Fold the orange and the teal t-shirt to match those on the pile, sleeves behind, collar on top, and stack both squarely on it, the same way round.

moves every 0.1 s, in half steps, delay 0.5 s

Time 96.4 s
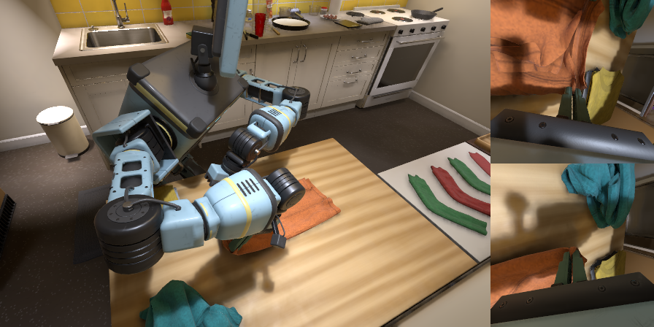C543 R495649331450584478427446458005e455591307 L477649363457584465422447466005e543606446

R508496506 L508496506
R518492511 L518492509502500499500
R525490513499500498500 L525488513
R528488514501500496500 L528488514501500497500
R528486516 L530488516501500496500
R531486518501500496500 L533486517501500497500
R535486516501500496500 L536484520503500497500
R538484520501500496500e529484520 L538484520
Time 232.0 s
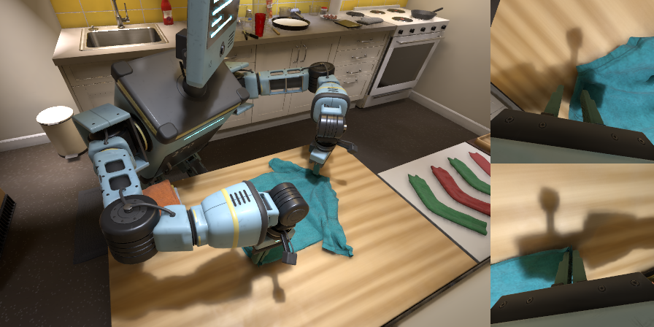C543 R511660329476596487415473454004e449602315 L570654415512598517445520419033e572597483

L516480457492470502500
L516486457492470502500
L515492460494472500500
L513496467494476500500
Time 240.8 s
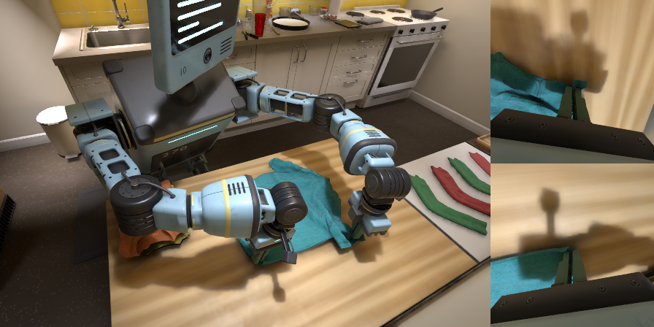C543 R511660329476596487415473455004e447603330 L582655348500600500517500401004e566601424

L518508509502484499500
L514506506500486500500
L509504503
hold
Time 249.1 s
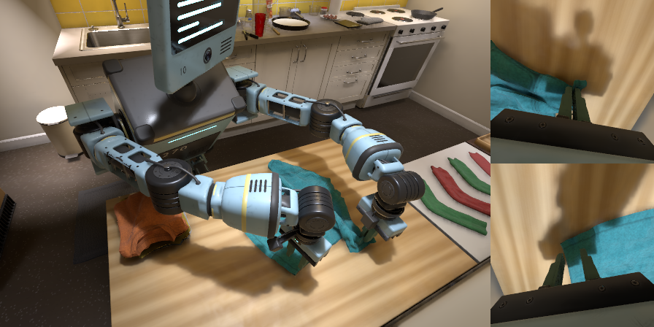C543 R536655328500600500437500578031e460604343 L590657347500600500538500407004e564604420

hold
hold
R498504501500500500495
R497504503500500500490
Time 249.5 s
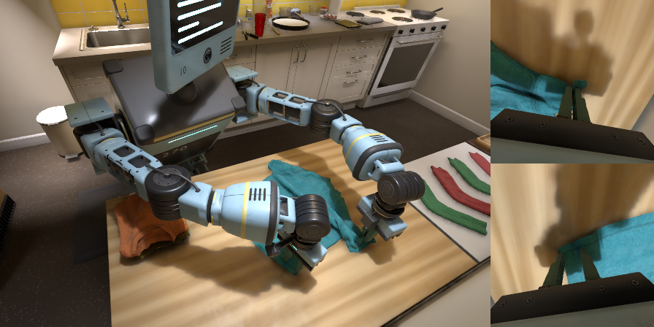C543 R535662328500600500437500578030e459607342 L590657347500600500538500407004e564604420

R497504503
R497504503500500500495
R497504505
R497504505501500502496
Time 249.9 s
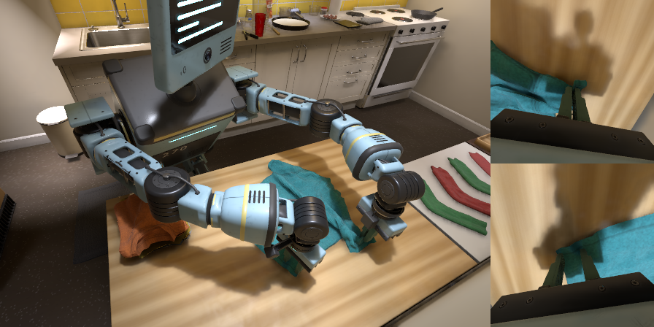C543 R535664328500600500437500578030e459608341 L590657347500600500538500407004e564604420

R497504505
R497504505500500500494
R497504503502500499494
R497504503
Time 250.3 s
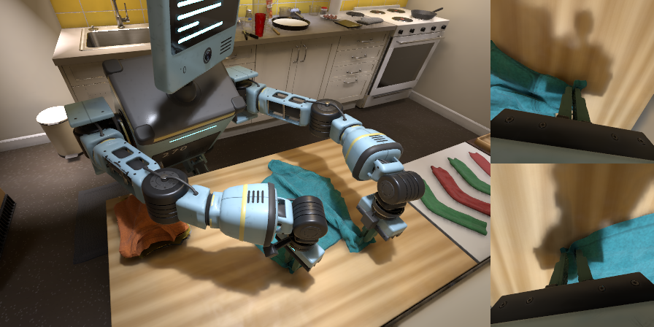C543 R534664329500600500437501578016e458608340 L590657347500600500538500407004e564604420

R497504505
R497504505
R497504503
hold
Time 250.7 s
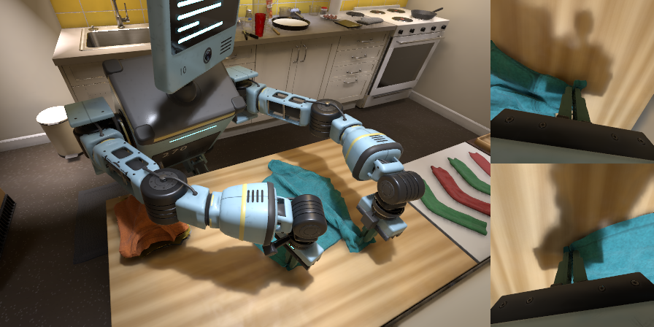C543 R534664330500600499437500578004e457608339 L590657347500600500538500407004e564604420

hold
R496496501500502500500
R492488501
R487482498500504500500
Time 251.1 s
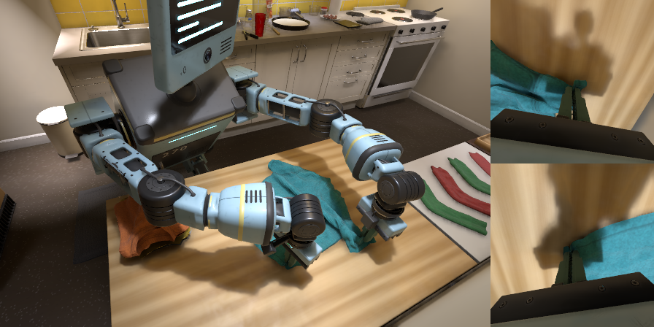C543 R533664330500600500437500578004e456608338 L590657347500600500538500407004e564604420

R483482499500508500500
R479486500500510500500
R475490500501510502500
R470494497501512502500
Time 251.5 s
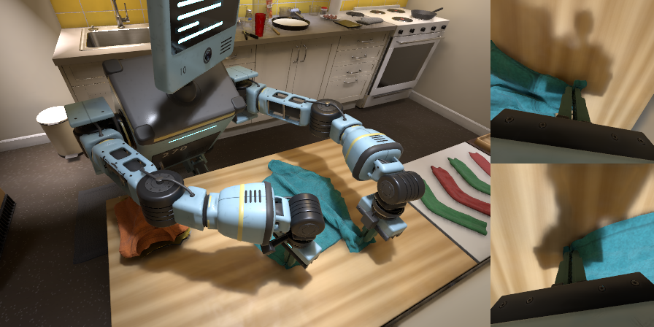C543 R533663331500600500438500578004e456607338 L590657347500600500538500407004e564604420

R468496498500514500500
R466496500500514500500
R467498502500512500500
R469500501501512502500
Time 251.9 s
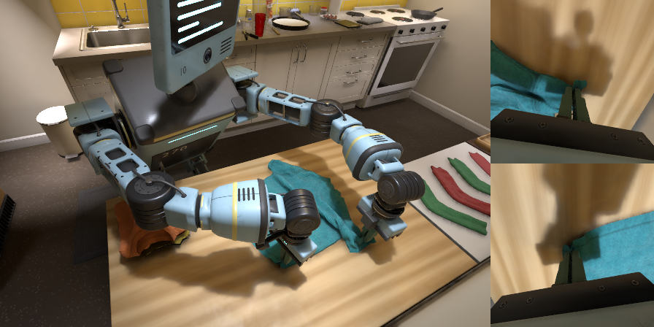C543 R529660330501600500442500581004e452605334 L590657347500600500538500407004e564604420

R471504501501514502500
R474506504500512500500
R477506505500510500500
R480504504501508502500
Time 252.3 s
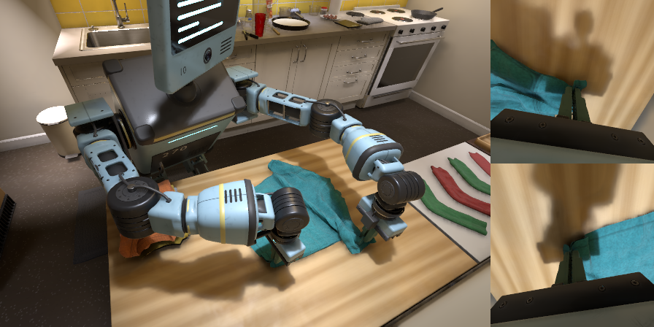C543 R523659330500600500450500586004e445604329 L590657347500600500538500407004e564604420

R484504503501506502500
R490504501500504500500
hold
hold
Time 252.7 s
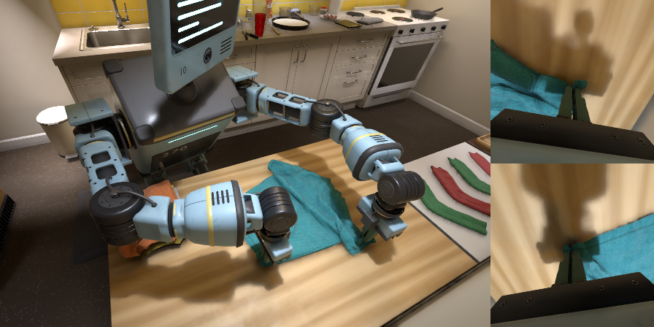C543 R517659331500600500458500591004e439604324 L590657347500600500538500407004e564604420

hold
hold
R500498500 L499492503
R500496500497500499500 L495486506498498501500
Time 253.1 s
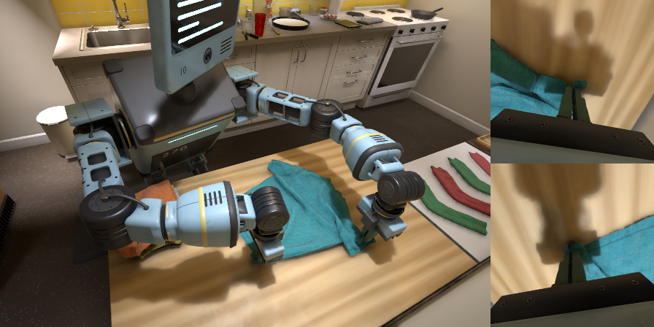C543 R513660331500600500462500593004e436604323 L590657347500600500538500407004e564604420

R500494500 L494480508497498499500
R498494501495500497500 L495478510497498499500e510480526
R499492503495498497500 L493476513496496499500
R499492503493498498500 L492476515496496499500
R499492503493498498500 L491474518495496497500
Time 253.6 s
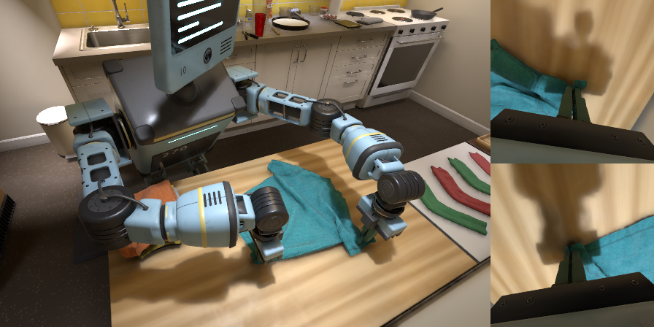C543 R513660331500600500462500593004e436604323 L590656347500600500538500407004e564604420

R497492503493498498500 L490476520495496497500
R497490503492498496500 L488476523493498498500
R497490503490496495500 L487476525491498497500
R497492505488496495500 L484476528488496495500
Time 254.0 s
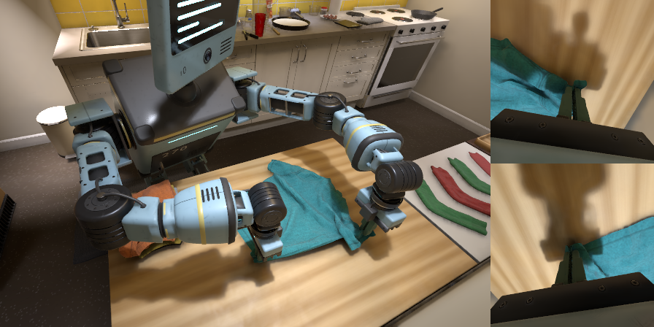C543 R513658332502600496462504592004e435603322 L588651350501600497540496408004e567600425

R495492506488496495500 L482478529488496495500
R495492506488496495500 L481484531488496495500
R495492506487498493500 L481486533488496495500e514488558
R494494508487498493500 L482490535487496493500e513492561
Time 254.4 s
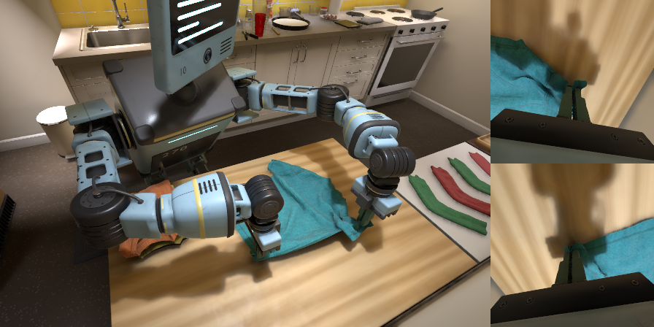C543 R513657332505599490460511591004e434601322 L586646354504600492541491409004e570597433

R494494508487496493500e494484500 L480492538487496493500
R494496508487496493500e496484501 L480494536487496493500
R494498508487496493500 L482496535487496493500
R494502508487496493500 L482504535486496494500
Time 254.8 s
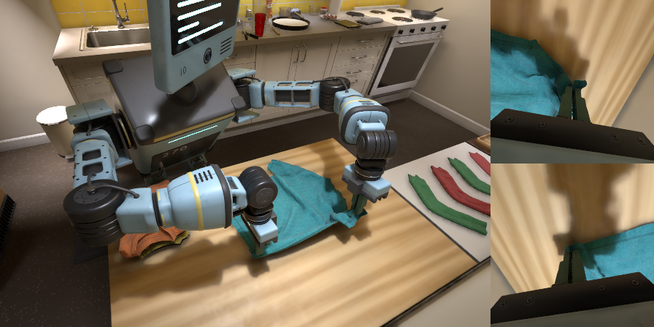C543 R512655333509598482458520588004e433598322 L582642361509598483544481412004e575596445

R495502506486496494500 L481510533486496494500
R496504508486496494500 L482516531485498492500
R494508508487498493500 L484520530487498492500
R494508506487498493500 L484522530487498493500
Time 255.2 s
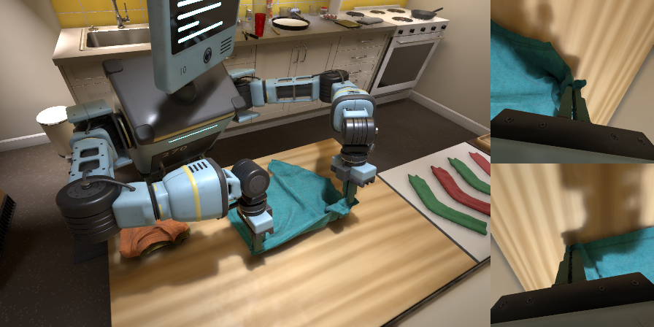C543 R511654335514595473457531585004e431595321 L578640368514595474545470416004e577594457

R495508506490498495500 L483522526488498495500
R497506505490498495500 L485522526490498495500
R497508505490498495500 L488524523490500495500
R497508503492498494500 L490524520492500494500
